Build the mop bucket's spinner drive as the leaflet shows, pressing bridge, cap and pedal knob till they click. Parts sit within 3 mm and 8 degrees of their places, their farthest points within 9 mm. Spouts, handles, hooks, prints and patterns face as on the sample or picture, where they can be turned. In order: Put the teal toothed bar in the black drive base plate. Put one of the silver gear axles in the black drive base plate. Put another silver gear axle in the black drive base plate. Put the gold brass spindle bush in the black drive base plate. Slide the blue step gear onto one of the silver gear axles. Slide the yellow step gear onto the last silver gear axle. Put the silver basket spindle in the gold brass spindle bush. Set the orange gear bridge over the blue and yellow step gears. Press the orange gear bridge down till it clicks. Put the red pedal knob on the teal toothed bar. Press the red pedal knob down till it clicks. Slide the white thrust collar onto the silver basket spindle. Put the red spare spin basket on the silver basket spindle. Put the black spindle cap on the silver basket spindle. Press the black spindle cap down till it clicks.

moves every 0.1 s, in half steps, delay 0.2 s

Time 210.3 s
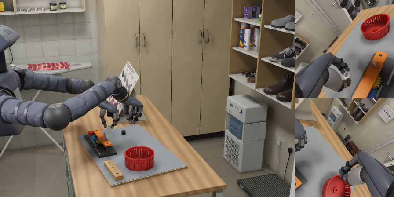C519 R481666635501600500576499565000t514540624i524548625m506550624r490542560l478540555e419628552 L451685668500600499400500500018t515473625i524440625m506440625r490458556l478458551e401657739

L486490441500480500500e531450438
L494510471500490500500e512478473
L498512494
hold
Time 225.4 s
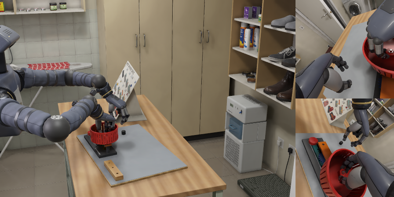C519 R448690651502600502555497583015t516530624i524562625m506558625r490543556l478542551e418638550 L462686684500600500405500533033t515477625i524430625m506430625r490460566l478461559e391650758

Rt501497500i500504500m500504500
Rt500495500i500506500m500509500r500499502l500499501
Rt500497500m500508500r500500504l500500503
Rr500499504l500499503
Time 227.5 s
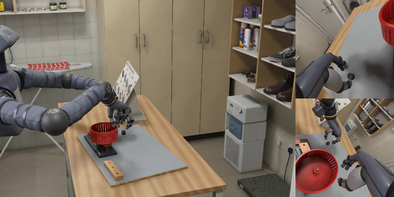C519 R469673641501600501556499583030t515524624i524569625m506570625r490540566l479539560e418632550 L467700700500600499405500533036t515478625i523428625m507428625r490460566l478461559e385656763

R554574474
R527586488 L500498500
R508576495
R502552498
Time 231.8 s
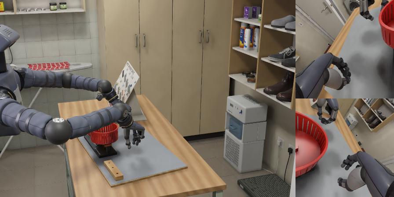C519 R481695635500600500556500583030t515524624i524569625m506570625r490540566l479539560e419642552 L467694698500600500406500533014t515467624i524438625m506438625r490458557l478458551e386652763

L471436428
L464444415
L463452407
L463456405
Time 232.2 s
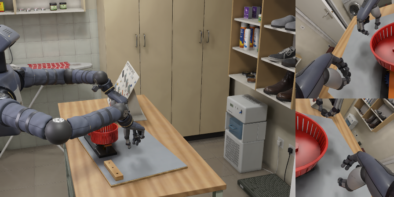C519 R481695635500600500556500583030t515524624i524569625m506570625r490540566l479539560e419642552 L460679683500600500406500533014t515467624i524438625m506438625r490458556l478458551e392646757

L461458405e540470445
L461464405
L465476411
L473502432
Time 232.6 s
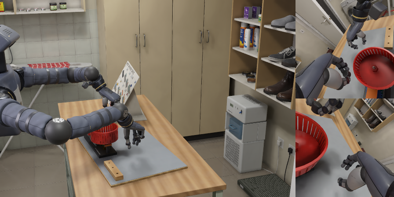C519 R481695635500600500556500583030t515524624i524569625m506570625r490540566l479539560e419641552 L453670665500600500406500533014t515467624i524438625m506438625r490458556l478458551e401641745

L483526457
L490544479
L495550492
L498548498
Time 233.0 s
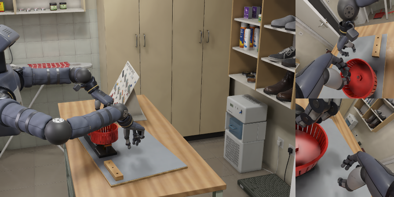C519 R481695634500600500556500583030t515524624i524569625m506570625r490540566l479539560e419642552 L448672652500600500406500533014t515467624i524438625m506438625r490458556l478458551e405643737

L500540500
L500524500
hold
hold
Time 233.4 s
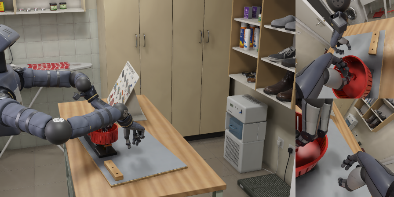C519 R481695635500600500556500583030t515524624i524569625m506570625r490540566l479539560e419642552 L448682651500600500406500533014t515467624i524438625m506438625r490458556l478458551e404648737

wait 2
L498502500t503487496i498508498r500499500
L496502500
L496502502502500500500
hold
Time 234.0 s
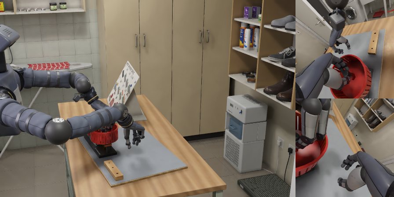C519 R481695635500600500556500583030t515524624i524569625m506570625r490540566l479539560e419642552 L448682651500600500406500533014t515467624i524438625m506438625r490457556l478458551e404648737

hold
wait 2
L500502498498500500500
L500504498
L500506500t501486495
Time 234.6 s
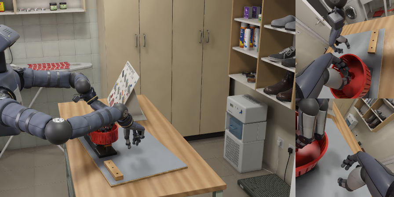C519 R481695635500600500556500583030t515524624i524569625m506570625r490540566l479539560e419642552 L447683651500600500406500533014t516467624i524438626m506438625r490457556l478458551e404648737

L500506500
hold
hold
hold
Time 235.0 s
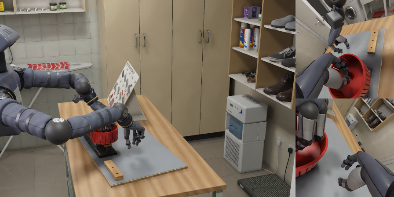C519 R481695635500600500556500583030t515524624i524569625m506570625r490540566l479539560e419642552 L447684651500600500406500533014t515467624i524438626m506438625r490457556l478458551e404649737

L498504500
L498506500t501490497i499506498m500505498
L500504502t500497499i500502499m500502499
Lt500501500i500499500m500499500
Lt500502500i500498500m500498500
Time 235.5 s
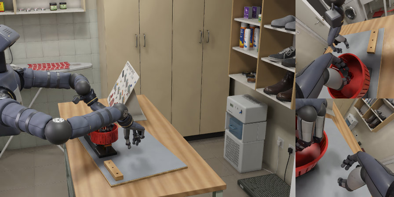C519 R481695635500600500556500583030t515524624i524569625m506570625r490540566l479539560e419642552 L447685651500600500406500533014t515467624i524438625m506438625r490457556l478458551e404649737

Lt500503500i500496500m500496500
L500500500t500504500i500496500m500496500
Lt500505500i500496500m500496500r500502503l500502504
Lr500501503l500501503
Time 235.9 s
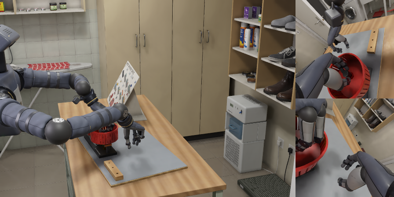C519 R481695635500600500556500583030t515524624i524569625m506570625r490540566l479539560e419642552 L447685651500600500406500533020t515470624i524435625m506435625r490457556l478458551e404649737

Lr500502506l501502506
Ll500500503
Ll500500503
Lr500500502l500500502
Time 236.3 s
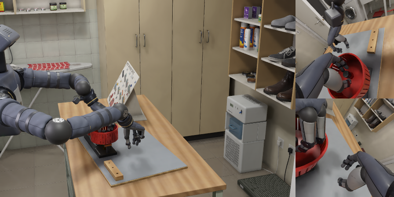C519 R481695635500600500556500583030t515524624i524569625m506570625r490540566l479539560e419642552 L447685651500600500406500533028t515474624i524432625m506432625r490459561l478460556e404649737

Lr500500502
Lr500500502
Lr500500502l500500501
hold
L500490500
L500480500l501501501e504480498
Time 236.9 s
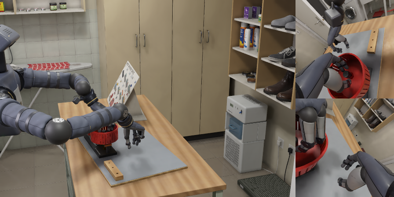C519 R481695635500600500556500583030t515524624i524569625m506570625r490540566l479539560e419642552 L447685651500600500406500533028t515475624i524432625m506432625r490459565l478460559e404649737

L498464500
L498456500
L500460500
L500472500
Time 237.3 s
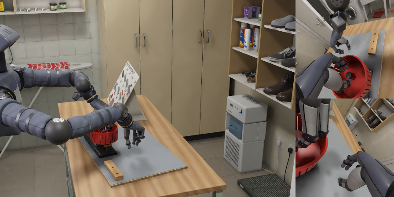C519 R481695635500600500556500583030t515524624i524569625m506570625r490540566l479539560e419642552 L447678651500600500406500533028t515475624i524432625m506432625r490459566l479461560e404645737

L500486500
hold
hold
Li500499500
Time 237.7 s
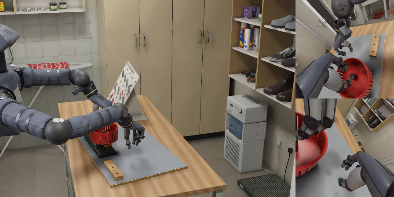C519 R481695635500600500556500583030t515524624i524569625m506570625r490540566l479539560e419642552 L447674651500600500406500533028t515475624i524432625m506432625r490459566l479461560e405643737

Lt515495500i501490501m500495502r500501501
Lt540475492i502464497m500476504r500503515l500501504
Lt550456477i502444486m500442496r496477547l496493529
Lt536442461i502440473m498430482r492425548l487459544
Lt503441455i501463478m498447478r492395513l478424525
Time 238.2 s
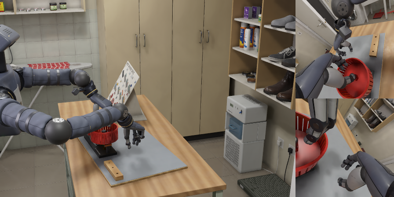C519 R481695635500600500556500583030t515524624i524569625m506570625r490540566l479539560e419642552 L447674651500600500406500533038t553454618i526398623m506405630r490461585l481461568e405643737

Lt490462469m498474483l484425497
Lt488483487i500495494m499490491r500471486l495459486
Lt494500502i496507507m499501501r501498498l500490492
Lt497514510i490537524m499538518r502526516l501508505
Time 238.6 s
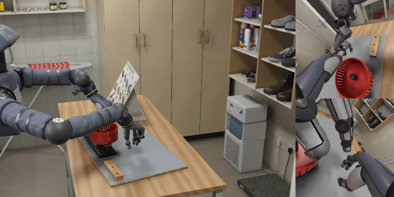C519 R481695635500600500556500583030t515524624i524569625m506570625r490540566l479539560e419642552 L447674651500600500406500533027t559398574i527361601m504352607r482359602l459383591e405643737

Lt490528514i490571527m500587506r504568511l506537513
Lt479540509i495578515m502595470r506592477l515570495
Lt469542497i499552502m503563453r506570451l516567467
Lt476531493i501524497l506540458
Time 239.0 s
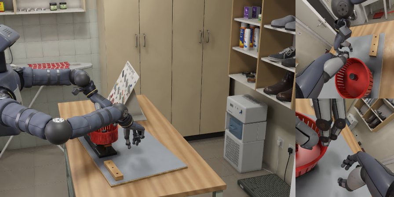C519 R481695635500600500556500583030t515524624i524569625m506570625r490540566l479539560e419642552 L447674651500600500406500533000t543430588i516435628m505447601r488447603l473439598e405643737

Ll505510472
Lt494507497m500501494r500501493l504500493
L500500500498500498500i500502499r500500496l501499497
L498504502493500489500t497502499i500505499m500500497
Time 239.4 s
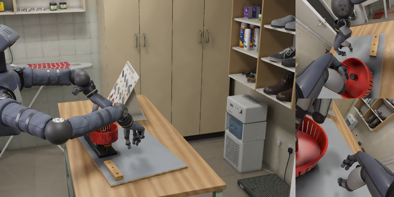C519 R481695635500600500556500583030t515524624i524569625m506570625r490540566l479539560e419642552 L447674651500600500406500533000t524454581i517448626m506456578r490460569l477462562e405643737

L496510506487500481500
L495514508484498477500i501503499l500500499
L495516508482500475500
L496518506484500477500i500501500
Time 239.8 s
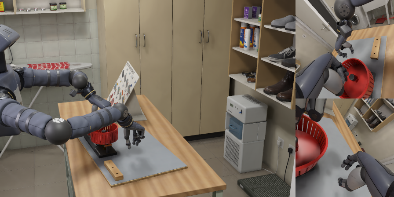C519 R481695635500600500556500583030t515524624i524569625m506570625r490540566l479539560e419642552 L447676652512599492406514532000t521455580i517452624m506456575r490460567l478461560e402648742

L496516504487500483500i500499500
L498510500i499500500
L498504500498500498500
Li500498501
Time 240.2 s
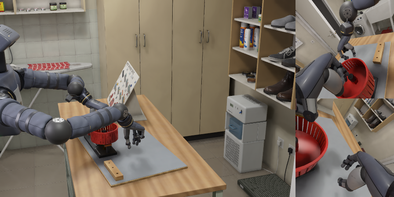C519 R481695635500600500556500583030t515524624i524569625m506570625r490540566l479539560e419642552 L447679652525595483409529530000t521456580i517454624m506456575r490460567l478461560e398654747

Li500498501
hold
hold
L500508500
L500516500500500498500
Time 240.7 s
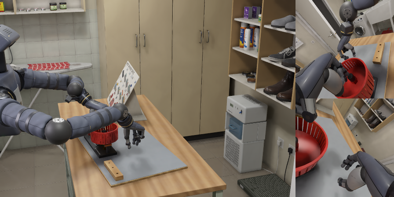C519 R481695635500600500556500583030t515524624i524569625m506570625r490540566l479539560e419642552 L447679652525595483409529530000t521456580i518452624m506456575r490460567l478461560e397655747

L500520500
L500520500
L500524500
L500534500e496510500
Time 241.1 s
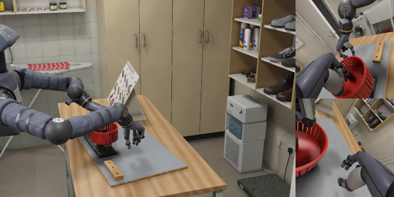C519 R481694635500600500556500583030t515524624i524569625m506570625r490540566l479539560e419641552 L447682652526595482410531530000t521456580i517452625m506456575r490460567l478461560e397657747

L500544502
L500550502
Li500502499
L502550500
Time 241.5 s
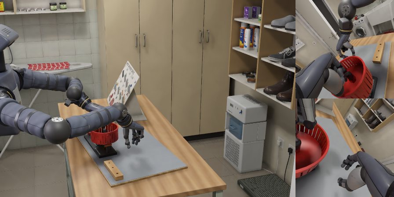C519 R480694635501600500556500583030t515524624i524569625m506570625r490540566l479539560e419641552 L447682652529594481411533530000t521456580i517449625m506456575r490460567l478461560e396658748

L504550500i500503499
hold
L502548502i500502499
L502540502
L502528500i500503499
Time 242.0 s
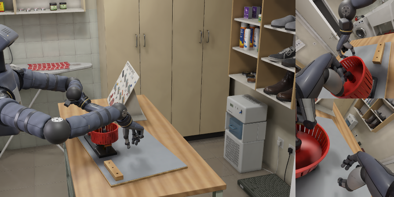C519 R480694635501600500556500583030t515524624i524569625m506570625r490540566l479539560e419641552 L447682652529594481411534530000t521456580i517450625m506456575r490460567l478461560e396658748

L502510500
L502492502
L502480500
L500474500i500501500
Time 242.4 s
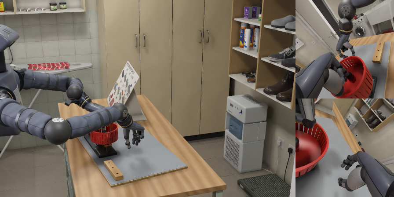C519 R481695635500600500556500583030t515524624i524569625m506570625r490540566l479539560e419642552 L447682652526595482410530530000t521456580i517454624m506456575r490460567l478461560e397656747

L498484500i500499500
L498494500
Li500498501
Li500500501
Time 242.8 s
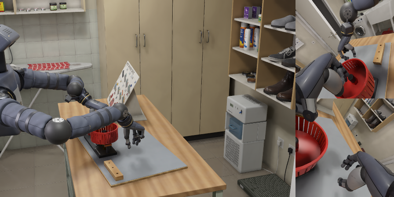C519 R481694635500600500556500583030t515524624i524569625m506570625r490540566l479539560e419641552 L447678652525595483409530530000t521456580i518454624m506456575r490460567l478461560e398655747

hold
Li499500500
Li500498501
hold
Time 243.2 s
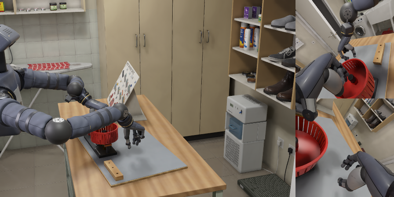C519 R481695635500600500556500583030t515524624i524569625m506570625r490540566l479539560e419641552 L447678652525595483409530530000t521456580i517453624m506456575r490460567l478461560e398655747

L500498500i500499500
L500482500
L496464504e506472502
L478454522
L458452545i500498501
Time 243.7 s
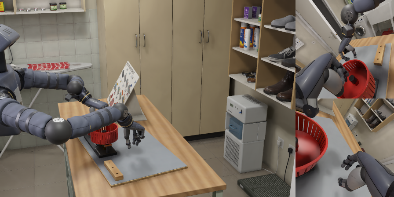C519 R481695635500600500556500583030t515524624i524569625m506570625r490540566l479539560e419641552 L447675652525595483409530530000t521456580i518454624m506456575r490460567l478461560e398652747

L443462562
L437474569
L448484556
L465490537
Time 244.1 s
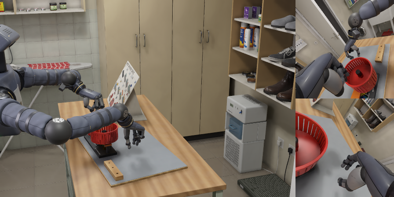C519 R481695635500600500556500583030t515524624i524569625m506570625r490540566l479539560e419641552 L434666666526595483410530530000t521456580i518452625m506456575r490460567l478461560e391647759

L483496517502500502500
L496500504
hold
hold
